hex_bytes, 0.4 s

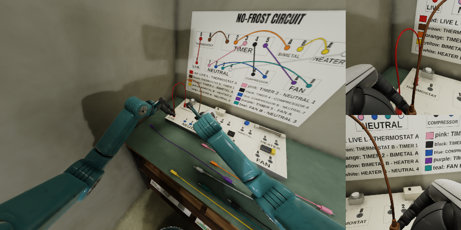R 130 393 429, -32 72 62, 87 -4 50, 1, tips 16 35 125, 16 57 126, 6 45 63. L -1 392 462, 70 71 9, 13 -1 -99, 0, tips 15 -36 124, 16 -58 126, 7 -45 64. Base. Camera 524, 0 66 75, 100 0 0

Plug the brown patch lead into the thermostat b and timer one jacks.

8BBB4DA32800800800FFF80080F7F28097E87F68008008009BC55B9BB8578047BEFE680C7B67E781083E7ED800800800800800800
